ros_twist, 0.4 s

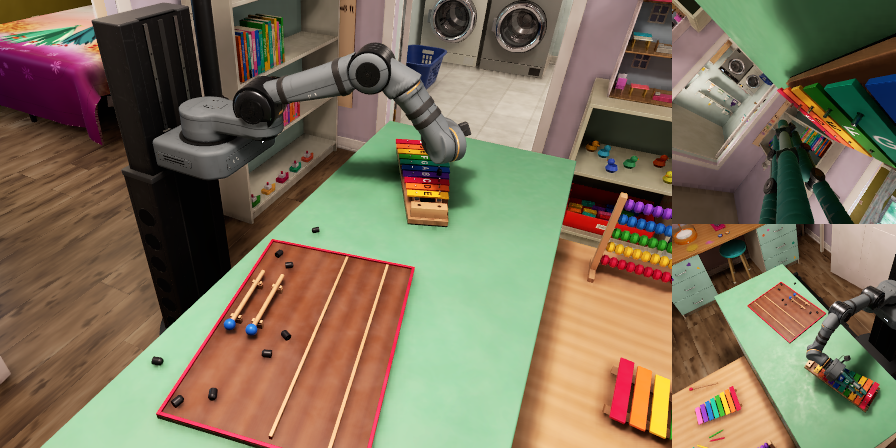R 561 372 94, -31 90 -31, 2 -32 -95, 15. Base. Camera 877 -885 665, -36 73 -58, 89 46 2

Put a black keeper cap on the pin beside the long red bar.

twist: {linear: {x: 0.004, y: 0.055, z: -0.020}, angular: {x: 0.17, y: -0.13, z: 0.05}}
gripper: {position: 0.009}
cmd_vel: {linear: {x: 0.000, y: 0.000}, angular: {z: 0.000}}
